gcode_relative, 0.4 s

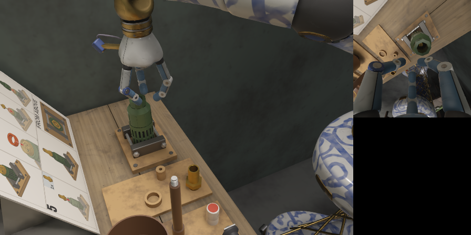R 563 -190 190, 0 0 -100, -81 -59 0, 30, tips 0 -24 145, 19 11 145, -20 12 145. Base. Camera 593 383 580, -13 -77 -63, -98 20 -5

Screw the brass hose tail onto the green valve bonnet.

G91 G1 X-13.1 Y24.9 Z-3.4 A-0.2 B0.0 C45.7 S36.1
M100 (thumb) 0.0 -7.9 3.1
M100 (index) 11.1 6.2 4.6
M100 (middle) -11.1 5.6 4.3
